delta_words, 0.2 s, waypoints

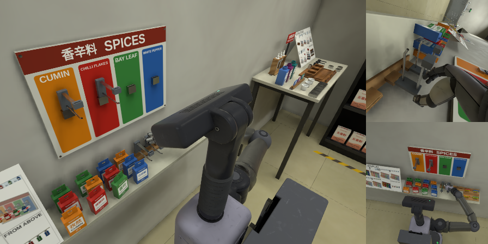R -117 635 757, -64 50 59, -68 0 -74, 40, tips 13 12 105, 20 66 106, 5 64 105, -9 34 55. Base. Camera 1522, 3 58 81, 100 -4 0

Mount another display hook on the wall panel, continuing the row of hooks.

R left 14 down 11 away 13 tipaway 0 close 8t500504500i500495500m500495500r500500499
